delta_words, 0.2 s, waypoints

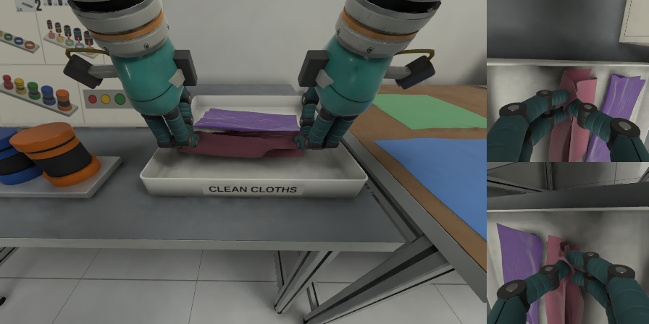R 105 143 241, -2 91 42, 2 42 -91, 0, tips 0 -6 144, 12 7 146, -12 6 145. L -94 142 243, 0 91 42, -1 -42 91, 0, tips 0 7 144, 12 -6 145, -12 -4 146. Base. Head 0 40. Camera 197, 0 64 77, 100 0 0

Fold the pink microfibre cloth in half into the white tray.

R down 4 near 3 tipaway 0t500511495i500489496m500494497 L right 1 down 4 near 5 ccw 1t500489495i500507497m500511495 B500500500
